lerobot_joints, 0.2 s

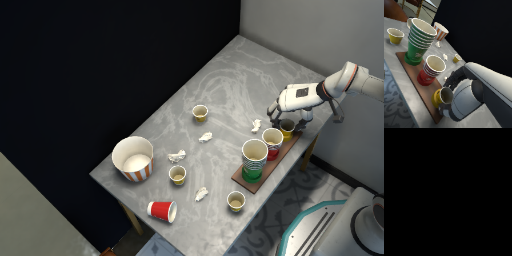R joints 30 -9 131 34 53 -103, 481 -94 73, 4 1 -100, 89 46 4, 46, tips 21 32 176, 34 99 179, 9 99 178, -14 58 89, -30 57 80. Torso joints 234. Base. Camera 178 628 1152, 42 -38 -82, -74 -67 -7
{"j1.pos": 30.5, "j2.pos": -9.3, "j3.pos": 131.2, "j4.pos": 34.3, "j5.pos": 53.1, "j6.pos": -103.3, "grip.pos": 33, "thumb_x.pos": 21.5, "thumb_y.pos": 32.1, "thumb_z.pos": 176.5, "index_x.pos": 33.9, "index_y.pos": 98.7, "index_z.pos": 178.6, "middle_x.pos": 9.4, "middle_y.pos": 99.2, "middle_z.pos": 178.2, "ring_x.pos": -13.7, "ring_y.pos": 58.1, "ring_z.pos": 88.8, "little_x.pos": -29.9, "little_y.pos": 56.8, "little_z.pos": 80.5, "t1.pos": 234.4, "forward.pos": 0.0, "left.pos": 0.0, "turn_left.pos": 0.0}

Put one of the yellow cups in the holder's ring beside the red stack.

{"j1.pos": 30.4, "j2.pos": -9.3, "j3.pos": 131.2, "j4.pos": 34.3, "j5.pos": 53.1, "j6.pos": -103.3, "grip.pos": 35, "thumb_x.pos": 21.4, "thumb_y.pos": 30.5, "thumb_z.pos": 176.6, "index_x.pos": 34.0, "index_y.pos": 100.2, "index_z.pos": 178.6, "middle_x.pos": 9.4, "middle_y.pos": 100.7, "middle_z.pos": 178.2, "ring_x.pos": -13.9, "ring_y.pos": 57.4, "ring_z.pos": 89.1, "little_x.pos": -29.4, "little_y.pos": 56.8, "little_z.pos": 80.5, "t1.pos": 234.4, "forward.pos": 0.1, "left.pos": 0.0, "turn_left.pos": 0.0}
